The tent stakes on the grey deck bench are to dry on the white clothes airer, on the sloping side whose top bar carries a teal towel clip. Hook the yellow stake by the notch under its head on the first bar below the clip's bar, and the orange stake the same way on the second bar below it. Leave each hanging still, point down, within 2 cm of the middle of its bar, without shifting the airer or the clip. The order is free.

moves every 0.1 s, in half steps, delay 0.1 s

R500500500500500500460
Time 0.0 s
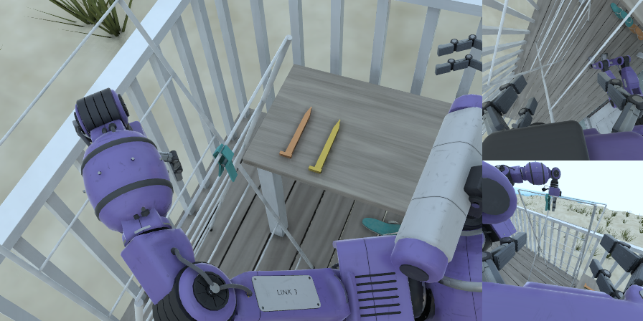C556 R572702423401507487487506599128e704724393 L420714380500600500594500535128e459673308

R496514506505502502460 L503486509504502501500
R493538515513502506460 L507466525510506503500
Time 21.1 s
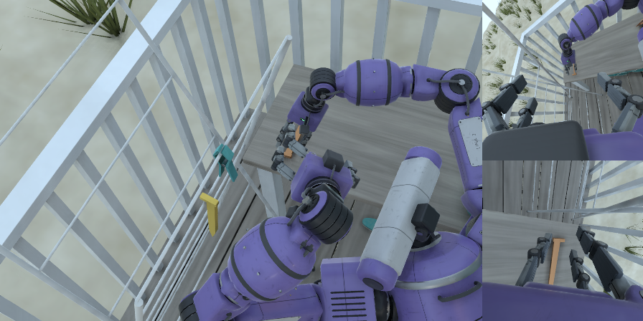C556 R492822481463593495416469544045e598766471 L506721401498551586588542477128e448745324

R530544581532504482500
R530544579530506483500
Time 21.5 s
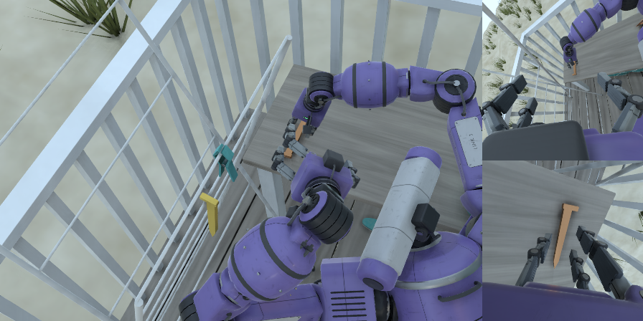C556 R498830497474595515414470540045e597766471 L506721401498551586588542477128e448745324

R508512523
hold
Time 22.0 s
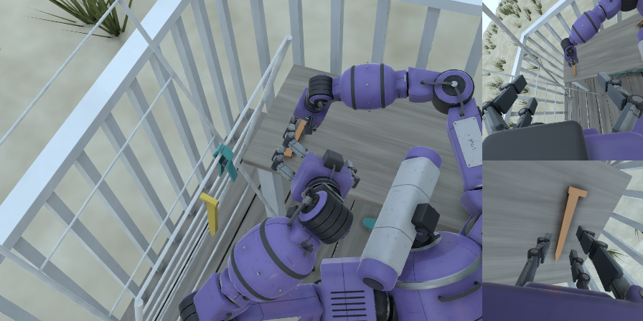C556 R501834503478595524413470539045e596767471 L506721401498551586588542477128e448745324

R493516509494500494500
R487534517486500490500
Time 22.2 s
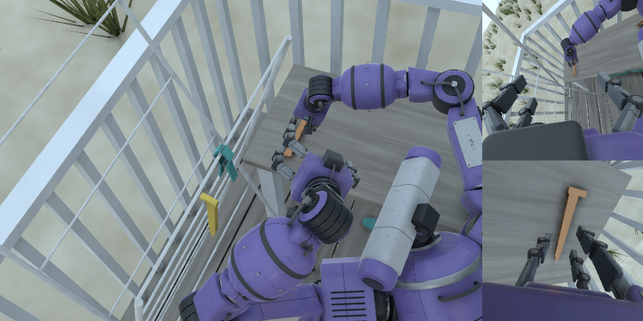C556 R501834503479595523412471539045e596767471 L506721401498551586588542477128e448745324

R486542520482498490500e451530498
R488540519482498490500
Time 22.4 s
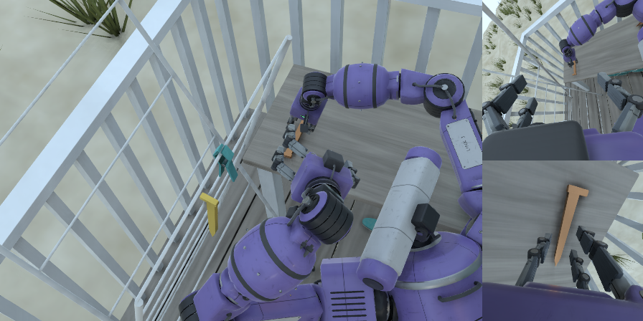C556 R499837505482597519412476540045e591770471 L506721401498551586588542477128e448745324

R489538512486500490500
R493538505489500493491
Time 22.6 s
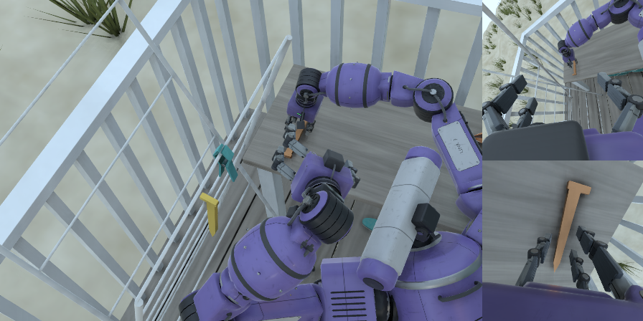C556 R498842507486598511410483541045e585773470 L506721401498551586588542477128e448745324

R497528503
R499516503
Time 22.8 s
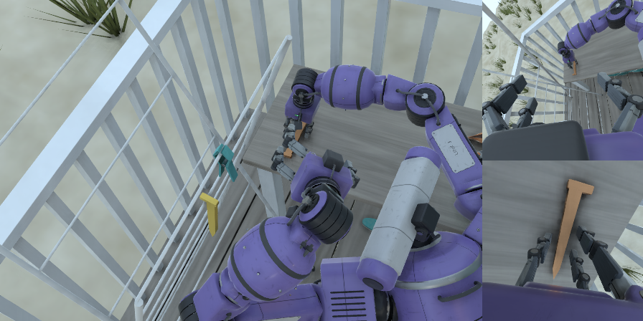C556 R497847508489599506410488542045e581777470 L506721401498551586588542477128e448745324

R498508501500500500500
hold
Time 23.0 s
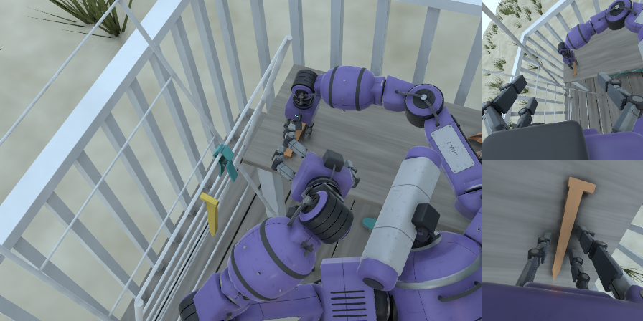C556 R497848508489599506410488541039e580778470 L506721401498551586588542477128e448745324

hold
R500504500500500500477
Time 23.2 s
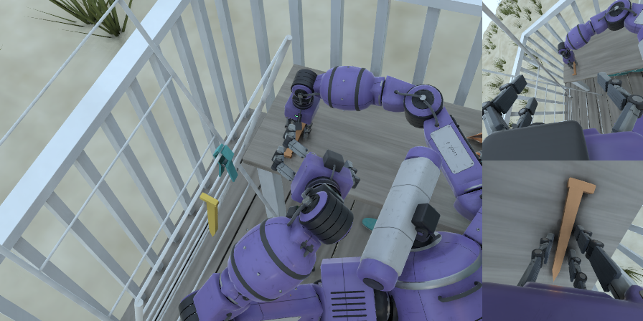C556 R497848508490599506410488542036e580778470 L506721401498551586588542477128e448745324

hold
hold
